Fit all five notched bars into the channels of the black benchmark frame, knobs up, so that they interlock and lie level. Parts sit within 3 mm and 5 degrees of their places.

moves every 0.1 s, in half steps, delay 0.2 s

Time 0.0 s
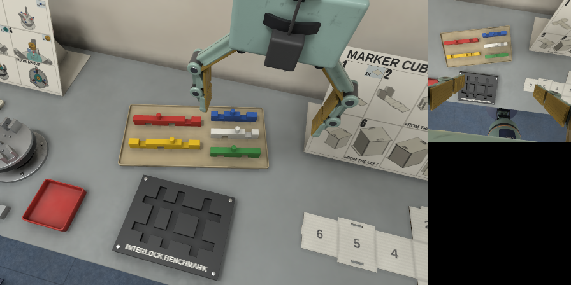C561 R525597311500600500597500475176e521432225

hold
B500497502
B500489508
B500477517
B500465525
B499454532
B497446538
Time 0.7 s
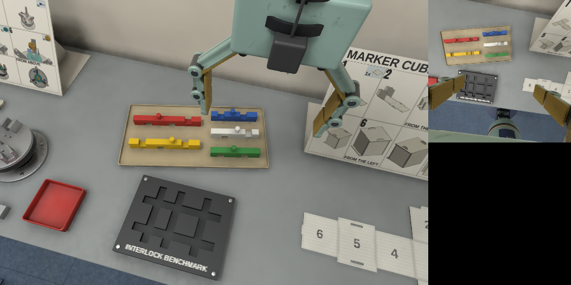C561 R526597310500600500598500479176e526432223

B496441542
B494437545
B492436546
B490437546
B488441544
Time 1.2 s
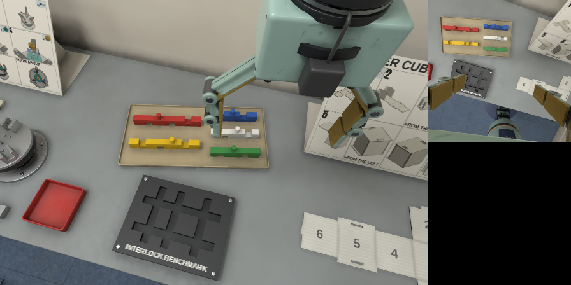C561 R532597300501600500600499494176e545432214

B487447539
B488454534
B490464527
B492475519
B495486511
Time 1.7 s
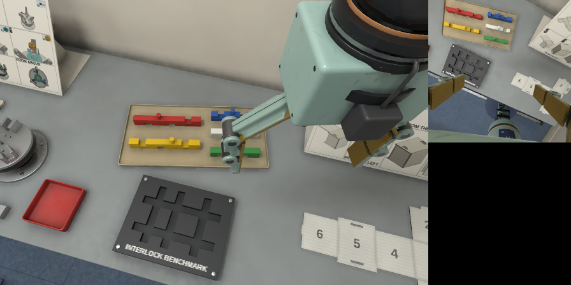C561 R537597289500600500600500508176e562432205

hold
hold
hold
hold
hold
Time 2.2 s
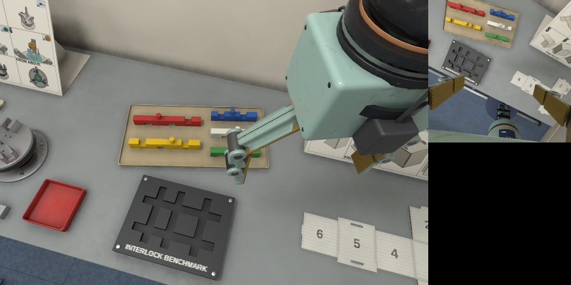C561 R538597287500600500600500510176e564432204

R499504507500496500460
R496512518500490500460
R493524533500482500460
R490532549500474500500
R486544567500466500500
R482554582503458501500
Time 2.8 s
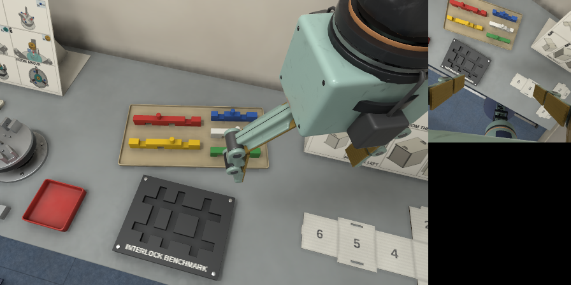C561 R537599290500600500599500517176e563434208

R482560589503454501500
R481562592505452502460
R481562592505450502460
R482562593505450502460
R482562593505450502460
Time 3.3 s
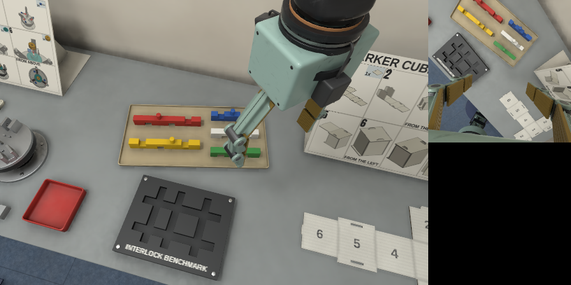C561 R532614313500600498582501557131e556450236

R479562593505450502460
R479562593505452502460
R480562594507452501460
R482562593507450501471
R480562590506450503500
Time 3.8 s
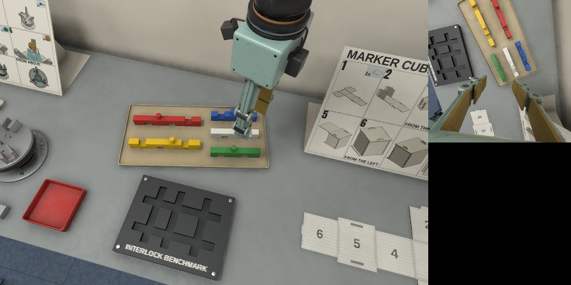C561 R527630338501600497549502587059e551470257

R481562585506456503500
R485562574505462502500
R487556557507470501500
R489550544507478501500
R493540526505486502500
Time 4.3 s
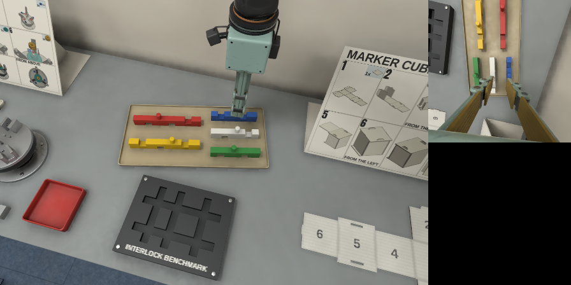C561 R523647359501600497511503599037e547490273

R497530515505492502500
R498520505
R498508501
R500504500
hold
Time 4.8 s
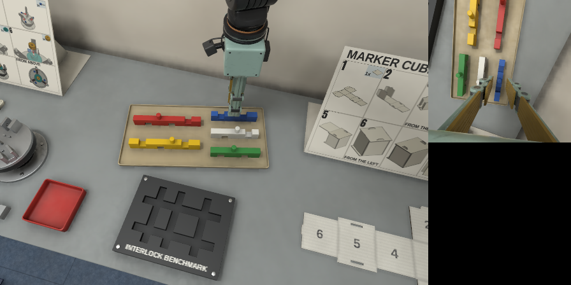C561 R521655364500600499501501600037e546496277

hold
hold
R500508500
R502518499
R502530499
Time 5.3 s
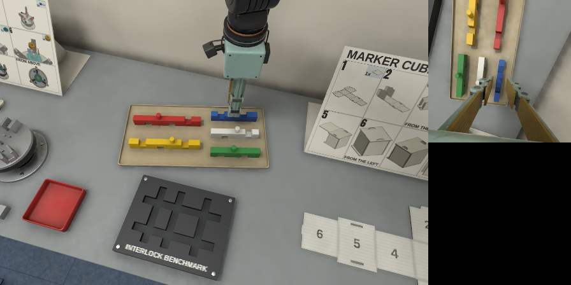C561 R521656364500600500501500600037e546496277

R502534499
R500532500
R500524500
R500512500
R500508500
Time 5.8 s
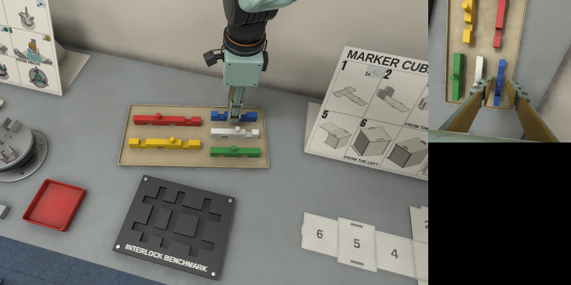C561 R522663364500600500501500600037e545500279

hold
hold
R500500500500500500462
R500500500
hold
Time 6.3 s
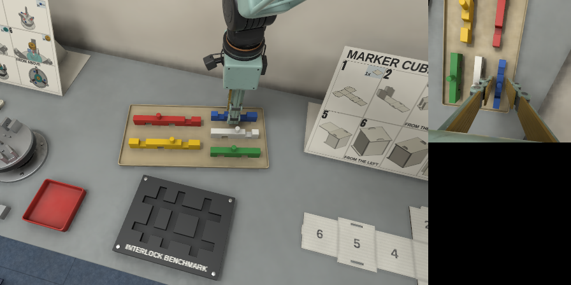C561 R522665364500600500501500600037e545501279

hold
hold
hold
hold
hold
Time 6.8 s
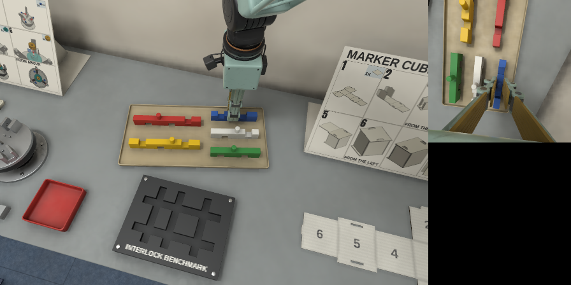C561 R522665364500600500501500600016e545501279

R500488500
R500476500
R500454500
R498438496500498500500
R491424478498490501500
R480424458498480501500
R465444430499468498500
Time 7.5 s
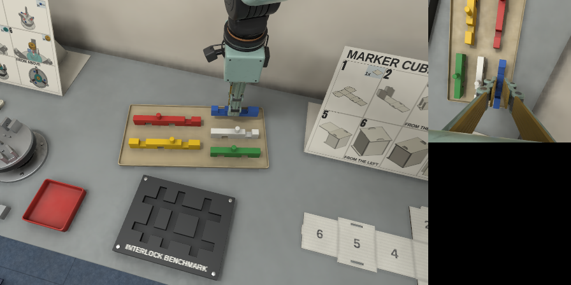C561 R521654363500600501500499600016e546492274

R454470409498456496500
R448492398496452497500
R447498397496450500500
R447500397496450500500
R450500397496450500500
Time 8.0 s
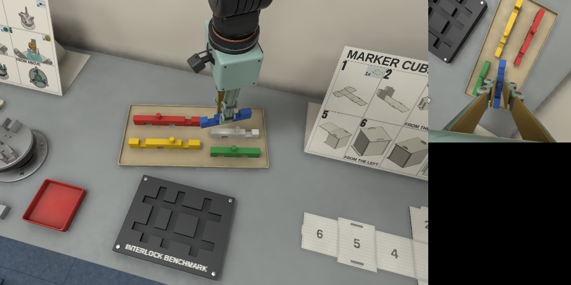C561 R511644342500600502466499594016e539477260

R449500396496450500500
R450500397496452500500
R447500397496452500500
R449500396496450500500
R449500396496450500500
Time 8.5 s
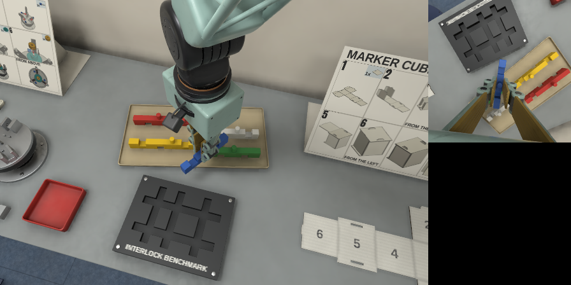C561 R499644318500600502431499573016e532469249

R448502398496452500500
R453514407496456500500
R460526420496462500500
R475542448496474502500
R487552475496488502500
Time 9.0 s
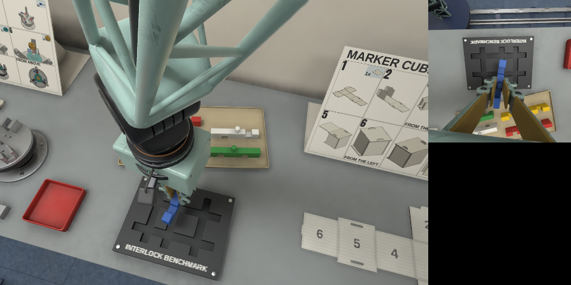C561 R486645292501600502407500537016e522463236

R495550496
R499536498
R500520500
R500512500
hold
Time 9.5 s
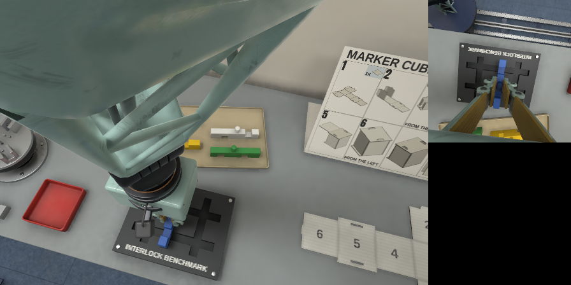C561 R482657284500600500403500525016e515469239

R500502500
hold
hold
R498502501501498502500
R499504503
R501508502501500502500
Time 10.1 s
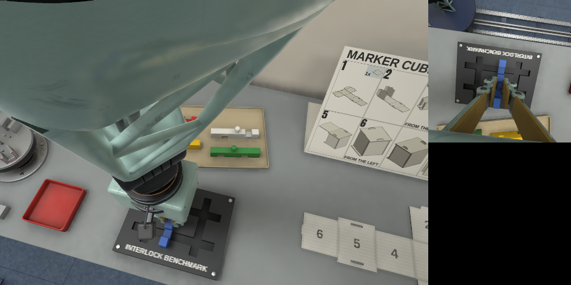C561 R482658284500600500403500525016e515469239

R501508502
R500510500
R500510500
R500514500
R500514500
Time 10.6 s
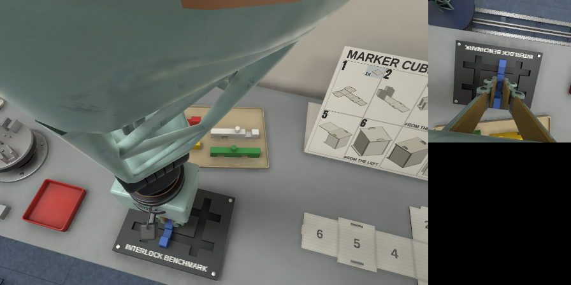C561 R482660285499600500403499525016e514471241

R500512500
R500508500
hold
hold
R500506500500500500513
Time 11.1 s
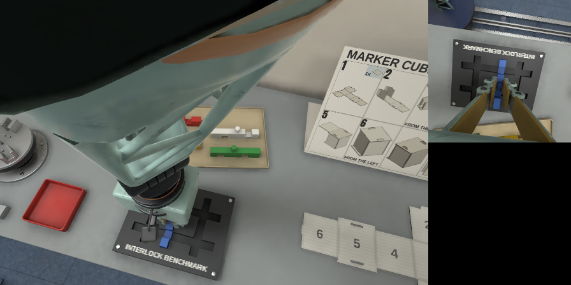C561 R482663285499600500403499525016e513472242

hold
hold
R500500500
hold
hold
R500490500
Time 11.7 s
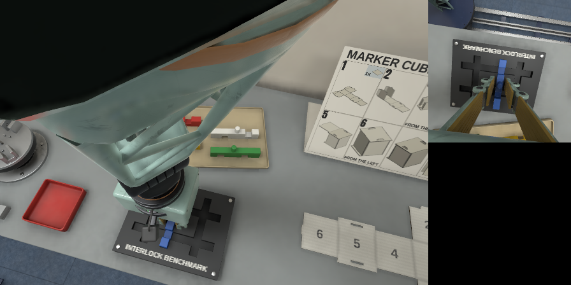C561 R482663285499600500403499525030e513473242

R500478500
R500458500
R500444504500504500500
R499440532500524500500
R496450565499546498508
R493472590497560499500
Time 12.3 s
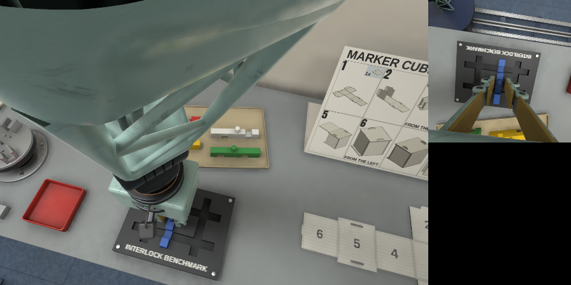C561 R482654286499600501404498528030e518466237

R492488595497566499500
R493498599500568500500
R493502599502570499500
R493502599502568499500
R493504599503568501500
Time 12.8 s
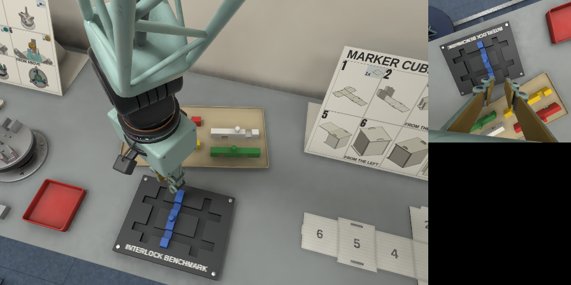C561 R481648309500600499433500575030e520473247

R494506591504562500500
R493510581504558500500
R494518569504548500500
R496526556503538501500
R496528536503524501500
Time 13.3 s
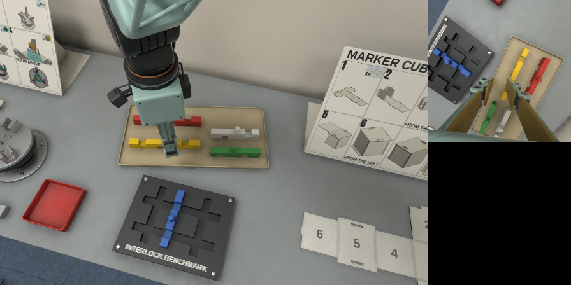C561 R479649330501600498480502598038e520483256

R498526522505514502500
R499518507505506502500
R501512502
R500506500
hold
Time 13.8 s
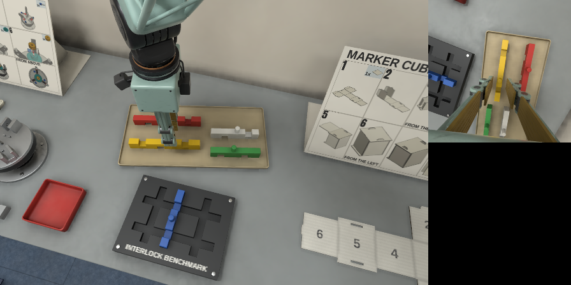C561 R478655339500600499502501600038e520491263

hold
hold
R500508500
R500518500
R500530500
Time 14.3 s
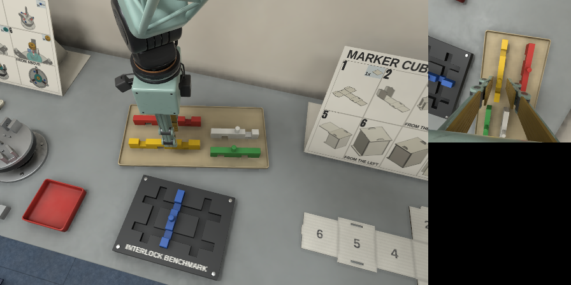C561 R478656339500600500501500600038e520491263

R500534500
R500530500
R500524500
R500514500
R500508500
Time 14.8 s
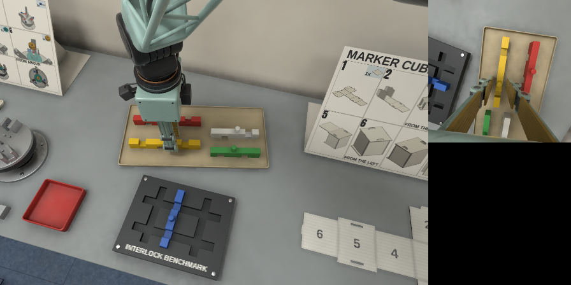C561 R478663339500600500501500600038e518496265

R500504500
R500502500500500500462
hold
hold
hold
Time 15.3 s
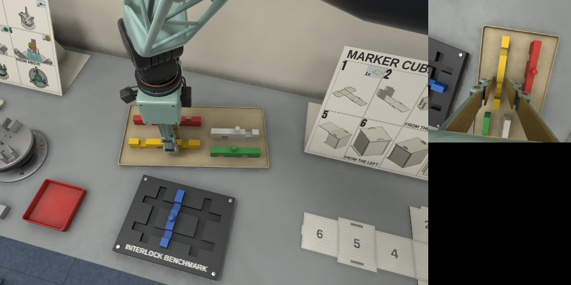C561 R478665339500600500501500600038e518496266

hold
hold
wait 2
R500490500
R500478500
R500458500
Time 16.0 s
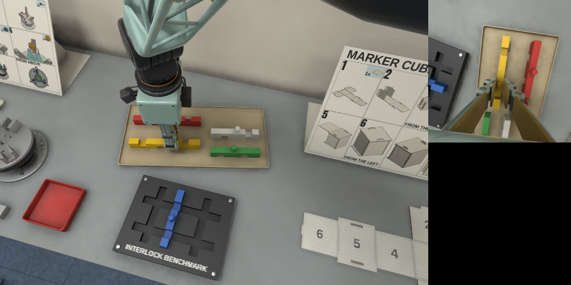C561 R478665339500600500501500600016e518496265

R501442497
R505426484500502500500
R511422465499506498500
R520440435497510499500
R525466410497512499500
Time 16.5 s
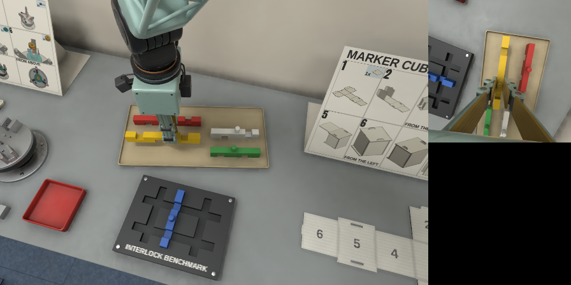C561 R479653338499600501502499600016e520488261

R529490396497514499500
R530494394496514497500
R531500395495514498500
R531502397495514498500
R529508405495514498500
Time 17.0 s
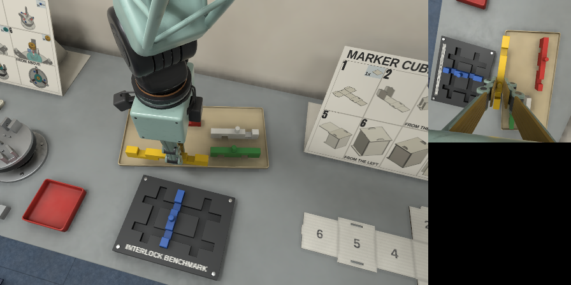C561 R486644313499600502514498599016e525468244

R525516414495512498500
R517530439495510498500
R512538462
R505538484
R502530495
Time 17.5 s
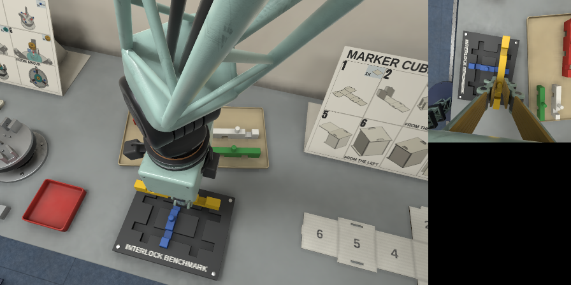C561 R492649292499600501525499597016e524464239

R500518500
R500512500
R500504500
hold
hold
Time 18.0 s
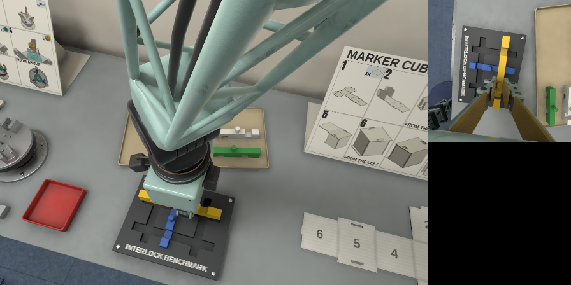C561 R493655291500600500525500597016e523467242

hold
R500502500
R502506499
R502512499
R500516500
R500518500
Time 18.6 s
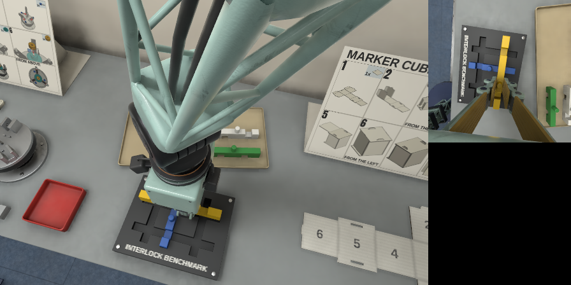C561 R493656291500600500525500597016e522468242

R500518500
R500516500
R500514500
R500514500
R500514500
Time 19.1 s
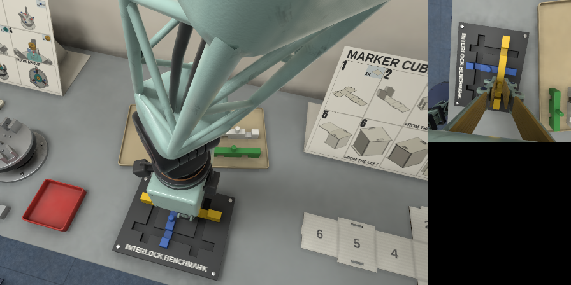C561 R493660291500600500525500597016e521471245

R500512500
R500508500
hold
R500504500
hold
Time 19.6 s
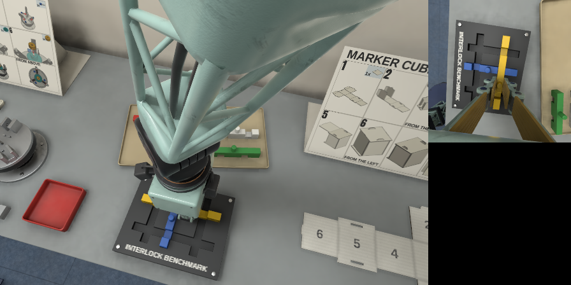C561 R493663291500600500525500597016e520472246

hold
R500504500500500500513
hold
hold
hold
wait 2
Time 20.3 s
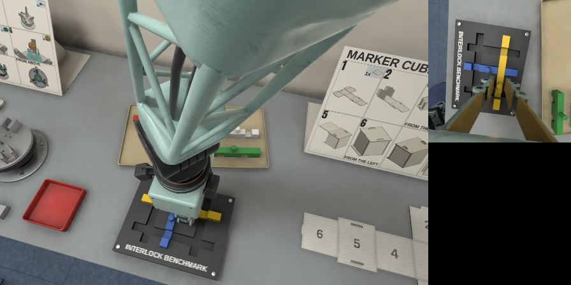C561 R493663291500600500525500597030e520473246

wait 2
R500490500
R500476500
R500454500
R504440507
R520440537500496500500
R539454570499492498508
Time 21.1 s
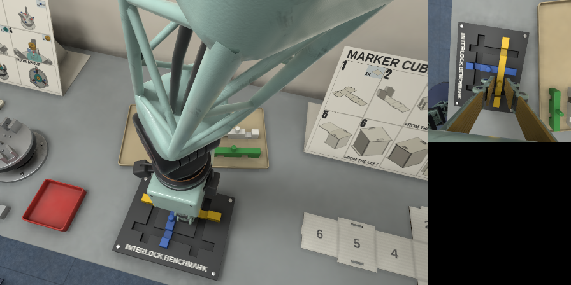C561 R493657291500600500525500597030e523467242

R550476594497490499500
R553490601498488501500
R557500603500488500500
R558502605502488499500
R556502606504488498500
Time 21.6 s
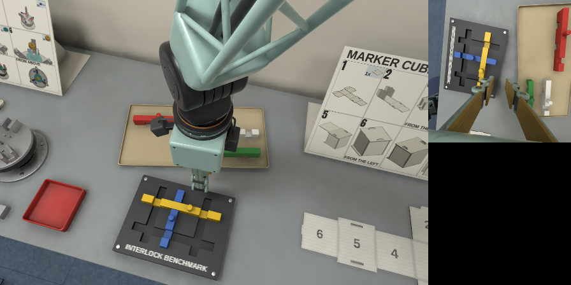C561 R504648311499600499517501599038e535469250

R555502604504488498500
R554504598504488498500
R551510591504490500500
R542518575504492500500
R533524557504492500500
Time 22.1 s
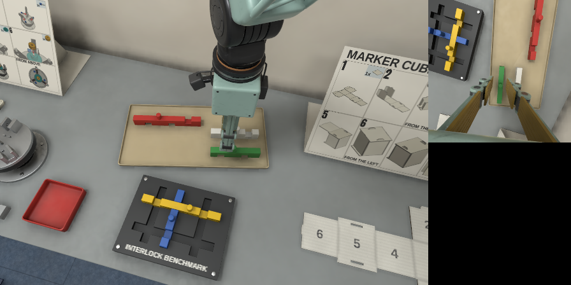C561 R518648337500600498506502600038e545479263

R521528539
R509528522505498497500
R503522510
R499514503
R500506500
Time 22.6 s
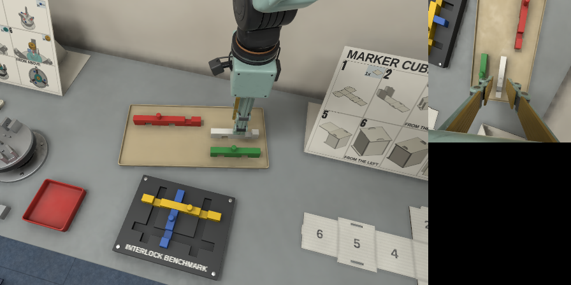C561 R524654348499600498502502600038e548485269

hold
hold
hold
R500510500
R500520500
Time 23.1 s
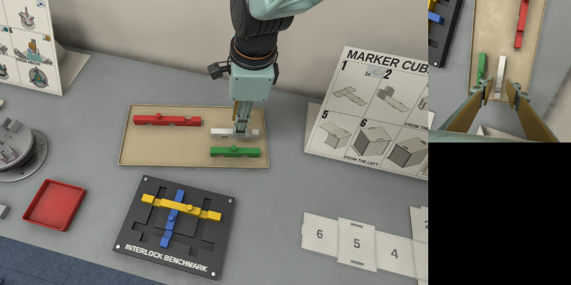C561 R524655348500600500502500600038e547486270

R500530500
R500532500
R500530500
R500524500
R500514500
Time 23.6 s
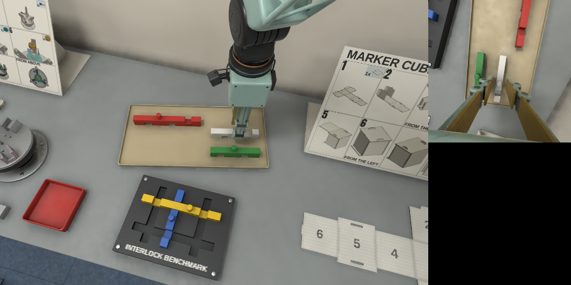C561 R524662348500600500502500600038e546490273

R500508500
hold
hold
R500500500500500500462
hold
hold
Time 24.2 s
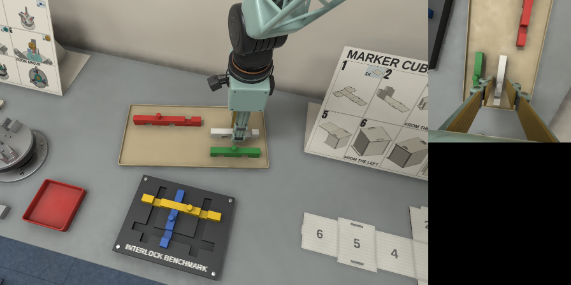C561 R524665348500600500502500600038e546491273

hold
hold
hold
hold
hold
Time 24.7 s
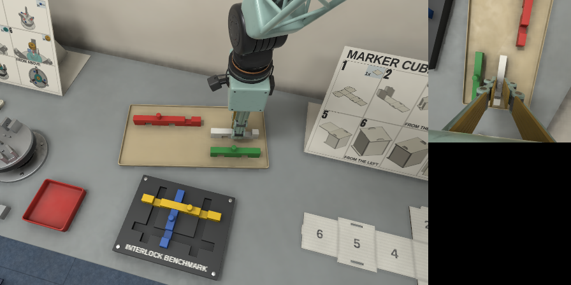C561 R524665348500600500502500600016e546491273

R500490500
R500478500
R500458500
R499444498
R496428484498510501500
R489422467498524501500
